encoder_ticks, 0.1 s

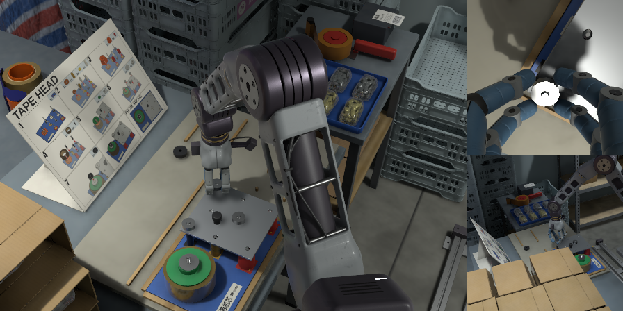R joints 39 28 112 0 40 -162, 703 -321 106, 0 0 -100, -55 84 -1, 17, tips 18 -17 146, 18 17 147, -18 17 147, -18 -17 147. Torso joints 334. Base. Camera 232 489 1169, 32 -61 -72, -89 -46 0
2491,2370,3319,2048,2500,203,17,18,-17,146,18,17,147,-18,17,147,-18,-17,147,334,0,0,2048

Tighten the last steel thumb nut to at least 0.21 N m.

2491,2370,3319,2048,2500,212,8,18,-12,146,18,11,147,-18,11,147,-18,-11,147,334,0,0,2048
